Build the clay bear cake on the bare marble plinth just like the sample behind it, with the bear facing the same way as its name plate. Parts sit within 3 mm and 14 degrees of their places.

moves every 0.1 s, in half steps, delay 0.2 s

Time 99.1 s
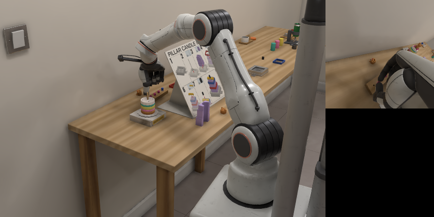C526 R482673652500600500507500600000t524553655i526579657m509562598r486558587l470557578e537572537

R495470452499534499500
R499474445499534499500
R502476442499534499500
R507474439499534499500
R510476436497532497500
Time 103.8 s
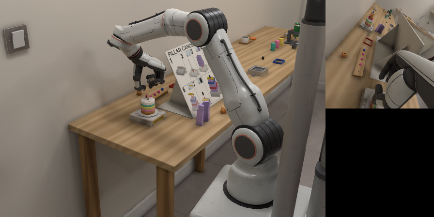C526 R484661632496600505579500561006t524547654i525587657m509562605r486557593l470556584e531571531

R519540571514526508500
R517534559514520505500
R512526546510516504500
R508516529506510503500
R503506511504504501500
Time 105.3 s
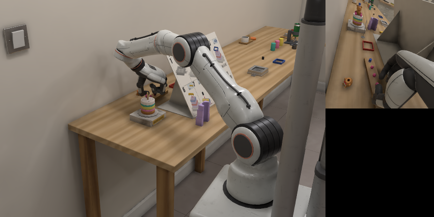C526 R487680660492598521593500536006t524547654i525587657m509562605r486557593l470556584e523593550

hold
hold
hold
Rt500502500i500497499
Rt500504500i500494499
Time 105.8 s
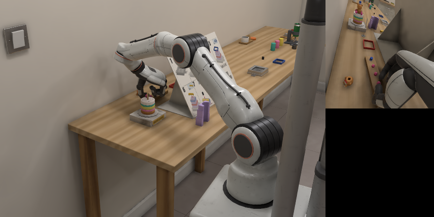C526 R487682660492597521593500536006t524547654i525587657m509562605r486557593l470556584e523594550

Rt500504500i500495500
Rt500504500i501495500
Ri501495500
Rt500503500i501495500
Rt500503500i500495500
Rt500500499i500499499
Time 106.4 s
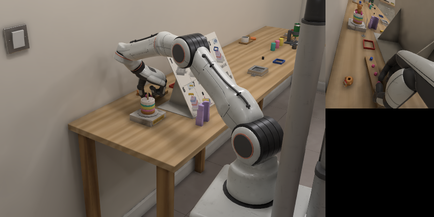C526 R487682660492597521593500536000t524552654i526580657m509562605r486557593l470556584e523594550

Rt500501499i500498498m500500497r500500497l500500498
R500488497m500500496r500500496l501500496
R500476497t500503499i500497499m500500495r500500496
R500466497500496500500m500500496r500501496l501501497
R499464499500492500500m500500496l500501498
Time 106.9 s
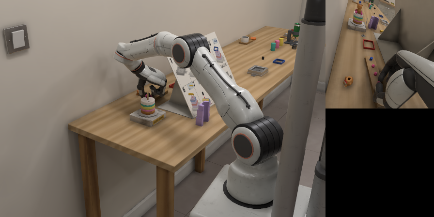C526 R487682660492597521593500536000t524552655i526578657m509562603r486557591l470556582e523593550

R494458500500486500500t501503499r500501498l500501498
R492454500500478500500
R489446500500470500500
R487436499500466500500
R486432498500464500500
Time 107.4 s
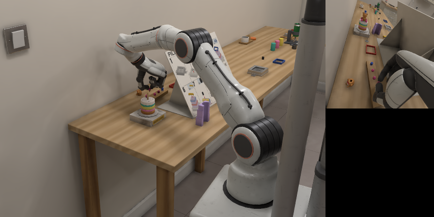C526 R485672660490598520589500546000t524552655i526578657m509562597r486558587l470557579e525588547

R486434498501464501500
R484438494500462503500
R484444488499462501500
R484452482500464500500
R483460477501464501500
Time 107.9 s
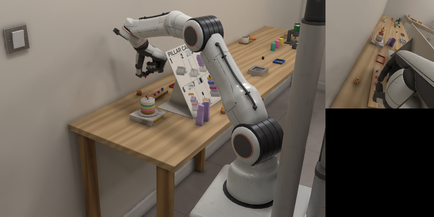C526 R481656660485598516571500571000t524552655i526578657m509562597r486558587l470557579e532576540

R483468468501464501500
R483474462500464503500
R481482455500462503500
R482488451499464501500
R484494444499464501500
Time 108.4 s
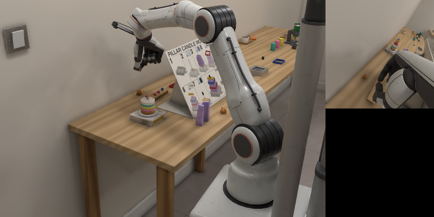C526 R475645652480598509539500592000t524552655i526578657m509562597r486558587l470557579e539567531

R485498440499464501500
R492506438499464501500
R499514436499464501500
R511524434499462501500
R526530434499464501500
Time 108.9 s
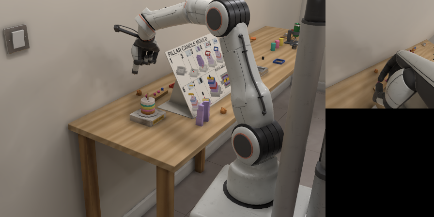C526 R471644637479598502505500600000t524552655i526578657m509562597r486558587l470557579e546560521

R537538433497466503500
R543540439497468503500
R542538452499476501500
R534530463497484500500
R519516479497492500500
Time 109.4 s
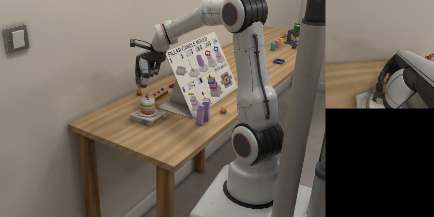C526 R477653620479598495472499596000t524552655i526578657m509562597r486558587l470557579e555555511

R507504493
hold
hold
R496508496
R491518495500498500500
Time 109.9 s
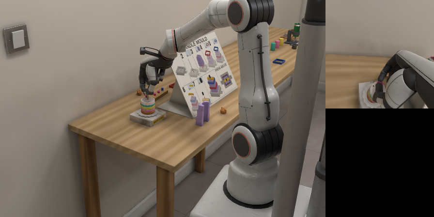C526 R482658615479598493465500594000t524552655i526578657m509562597r486558587l470557579e558554508

R491520495
R496514496
R500508497
R501508499
R501510499
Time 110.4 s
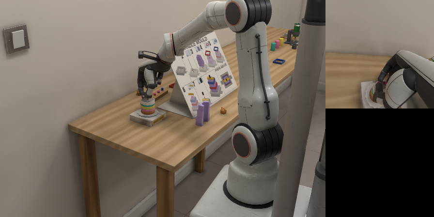C526 R480661614479598492464500593000t524552655i526578657m509562597r486558587l470557579e557555510

R501512499
hold
hold
hold
hold
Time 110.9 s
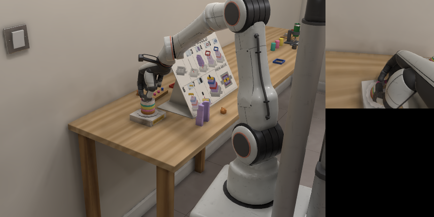C526 R480664614479597492464500593000t524552655i526578657m509562597r486558587l470557579e556555511

Rt500502499r500501499
Rt500501500i500499500r500500499
Rt500499500i500501500r500499500
Rt500498500i500502500r500500501
Rt500497500i500503500
Rt500497500i499503500
Rt500495500i499507500m500500503r500500502l500499502
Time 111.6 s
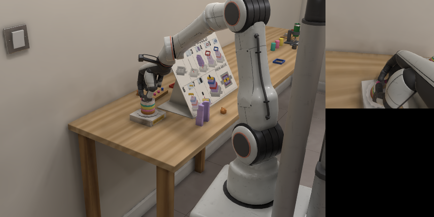C526 R480664614479598492464500593000t524551655i526579657m509562597r486558587l470557578e556555511

Rt500497500m500499504r500500503
Rt500499500m500499505l500500502
Rm500500503r499500503l500500502
R500494500m500500504r499500503l500500502
R500476500m500501505l501500502
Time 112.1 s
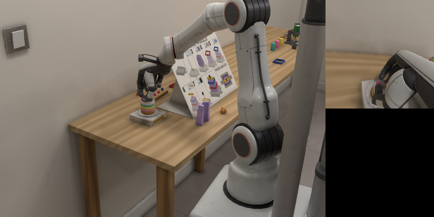C526 R480664614479598492464500593006t524546655i525587657m509561601r486558590l469556581e556555511

R499456501500504500500r500499502l501500502
R493454513500514500500m500501501
R485464525500522500500l500499502
R480476533499530499500
R479478541500536500500
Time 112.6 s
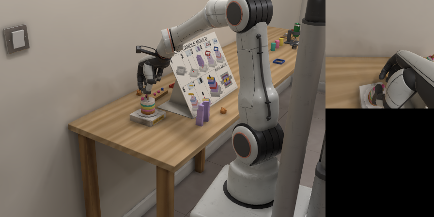C526 R479656616478597493470500596006t524547655i525587657m509562606r486557593l470556584e557554508

R478478542501536499500l501500500
R481480542501536499500
R482484543503538500500
R486492542503538500500
R492498539501536499500
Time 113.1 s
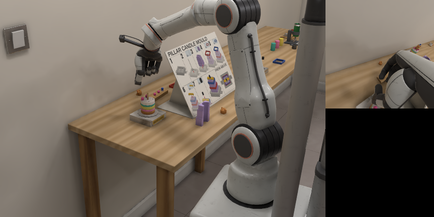C526 R473650627477597500503501600006t524547655i525587657m509562606r486557594l470555585e551557514

R497504538501536499500
R503512538501538499500
R506520538501538499500
R511528538501536499500
R518534536500536500500
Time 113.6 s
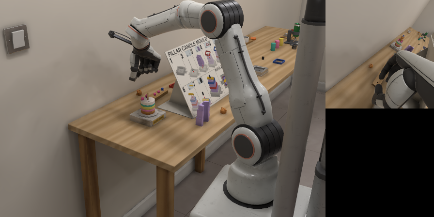C526 R472652639479597508538500592006t524547655i525587657m509562606r486557594l470555585e541562523

R523538534500536500500
R527542536501536499500
R528544537501538499500
R531542537501538499500
R534538537501536499500
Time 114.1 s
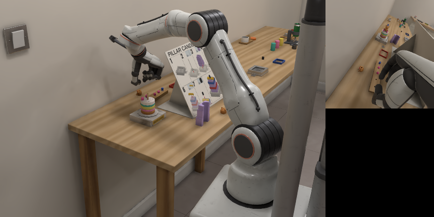C526 R478662650483598515567501574006t524547655i525587657m509562606r486557594l470555585e533572533

R537536537501536499500
R541532535500534500500
R541526532500530500500
R535520527501526499500
R525514520501520499500
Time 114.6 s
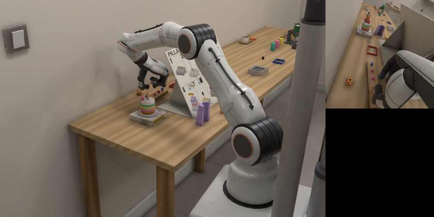C526 R488672660489598519588500547006t524547655i525587657m509562606r486557594l470555585e527585546

R516506509
hold
R500496497
R500496497500500500500
hold
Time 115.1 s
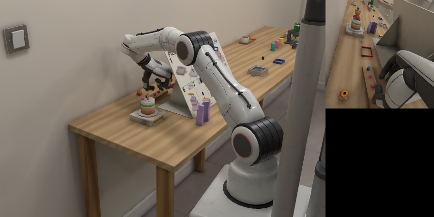C526 R493675664492598521593500536006t524547655i525587657m509562606r486557594l470555585e526592551

R500500500
R496510507
R492520512
R493524510
R496520507
R500516503
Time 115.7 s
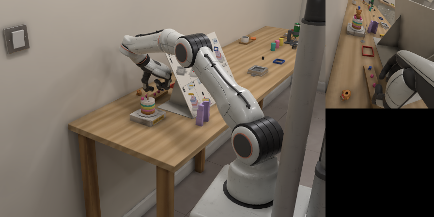C526 R492678666492598520593500536006t524547655i525587657m509562606r486557594l470555585e525595553

R500512500
R500508497
hold
hold
hold
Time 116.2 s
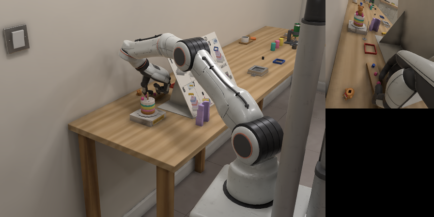C526 R491682667492598520593500536006t524547655i525587657m509562606r486557594l470555585e524598554

Rt500505500i500494500
hold
Ri501494500
Rt500503500i501494500
Rt500503500i501494500
Rt500503500i500494500
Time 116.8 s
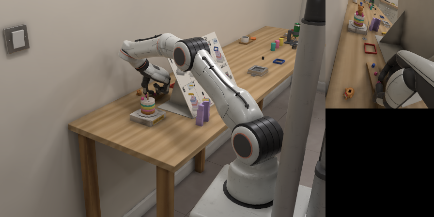C526 R491682667492598521593500536000t524551655i526582657m509562606r486557594l470555585e524598554

Rt500501498i500498498m500500499l500500499
Rm500500496r500501497l500501497
R501494499m500499495r500500496l501500496
R501482499m500500495r500500496l501501496
R498472496t501503499m500500496r500501496l500501497
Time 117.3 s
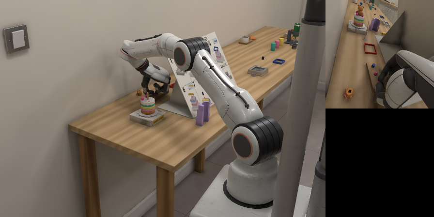C526 R491682667492598521593500536000t524552655i526578657m509562605r486557593l470555584e524598554

R497470492500498500500
R491468481500494500500
R483466465500488500500
R475462450500482500500i500498499m500500499r500501499l501500499
R472456436500480500500
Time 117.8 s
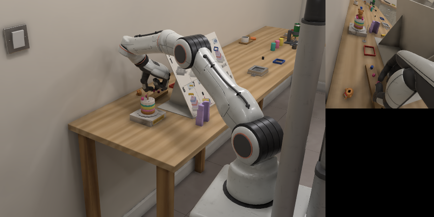C526 R490676665492598520593500538000t524552654i526578657m509562598r486558587l469557579e525594552

R473450423500480500500
R481450414500482500500
R486452411500484500500
R488454410499484501500
R491454410497484500500
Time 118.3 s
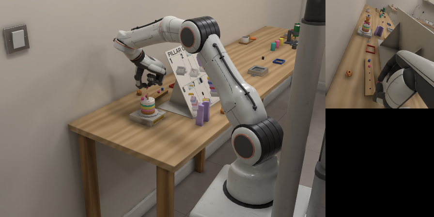C526 R483665647488597519584500554000t524552654i526578657m510562597r486559586l470557578e529576536

R492454411499486499500
R492456411499486499500
R495460408497484500500
R509480416497486500500
R528510434497490500500
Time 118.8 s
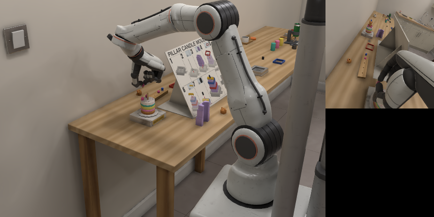C526 R480653623485597518575499566000t524552654i526578657m510562597r486559586l470557578e539561518

R539534457497494500500
R537538480
R525528493
R510510498499500499500
R504500498
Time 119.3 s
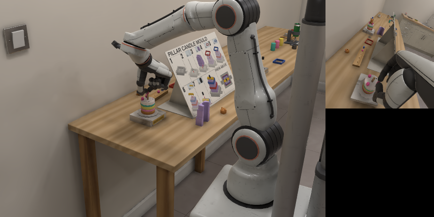C526 R486656608484597516570500572000t524552654i526578657m510562597r486559586l470557578e549555507

hold
hold
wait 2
R501500501
hold
hold
